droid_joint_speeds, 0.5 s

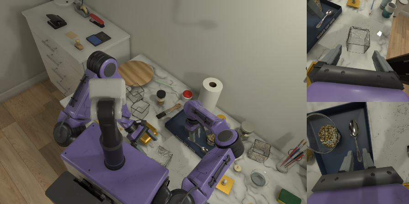R joints 102 13 53 77 -48 -91 6, 537 -125 816, -7 -28 -96, -98 22 1, 30. L joints 138 0 11 137 113 -50 14, 326 36 860, 4 -77 -64, -100 -5 0, 94. Torso joints 713. Base. Camera -202 -275 1954, 55 32 -77, 55 -83 5

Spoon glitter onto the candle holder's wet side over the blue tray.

[-0.11, -0.03, -0.05, -0.06, -0.11, 0.12, -0.05, 0.68, -0.27, -0.13, 0.14, -0.17, 0.32, 0.03, -0.21, 0.00, 0.001, 0.000, 0.000, 0.000]
